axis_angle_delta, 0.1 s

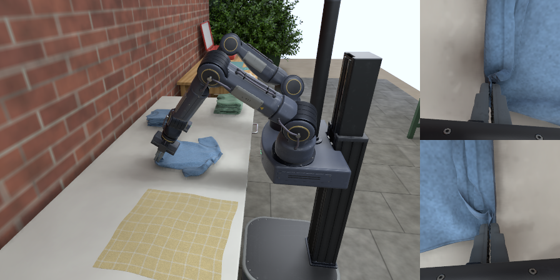R 629 -113 836, 50 5 -86, 86 0 51, 2. L 631 101 836, 50 -6 -86, -86 1 -50, 3. Base. Camera 212 1088 1457, 16 -88 -46, -99 -17 -3

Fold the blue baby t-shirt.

right position: 1.6 0.0 -0.5; rotation: -0.02 -1.00 -0.08 1.1; gripper: 0.0
left position: 1.6 0.0 -0.5; rotation: -0.01 -1.00 0.00 1.4; gripper: 0.0
